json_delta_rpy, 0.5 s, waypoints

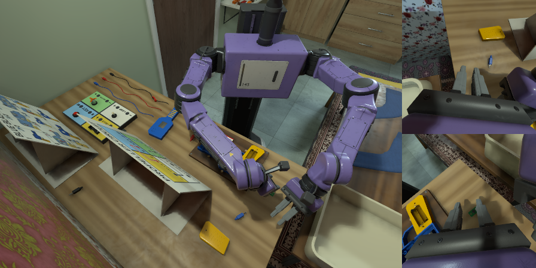R 583 -4 55, -26 60 -76, 92 39 0, 34. L 708 -16 88, 36 -49 -79, -81 -58 -1, 17. Base. Camera 902 -247 707, -63 -1 -78, -3 100 1

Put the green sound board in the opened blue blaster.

{"right": {"position": {"x": 7.7, "y": 1.2, "z": -29.8}, "rotation": {"roll": 0.1, "pitch": 0.0, "yaw": -0.1}, "grip": 0.20}, "left": {"position": {"x": 0.2, "y": 0.0, "z": -0.1}, "rotation": {"roll": 0.0, "pitch": 0.1, "yaw": 0.0}}, "base": {"forward": -0.1, "left": 0.0, "turn_left": 0.0}}
